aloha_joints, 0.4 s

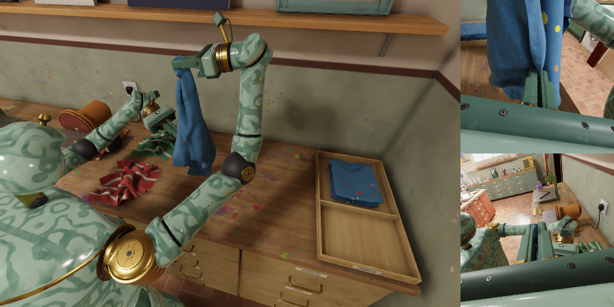R joints 115 33 -30 61 -87 116 -68, 505 -188 523, -7 98 -17, 100 7 0, 5. L joints 90 2 -45 71 140 -90 -26, 510 -137 265, -34 -89 -31, -92 39 -10, 3. Torso joints 219. Base. Camera -17 -499 738, 70 22 -68, 29 -96 -1
[1.566, 0.032, -0.793, 1.238, 2.449, -1.577, -0.452, 0.03, 2.011, 0.582, -0.520, 1.068, -1.511, 2.033, -1.180, 0.05, 0.219, 0.000, 0.000, 0.000]

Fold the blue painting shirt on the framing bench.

[1.555, 0.072, -0.716, 1.354, 2.357, -1.578, -0.629, 0.05, 1.990, 0.653, -0.518, 1.081, -1.507, 2.063, -1.209, 0.06, 0.219, 0.000, 0.000, 0.000]
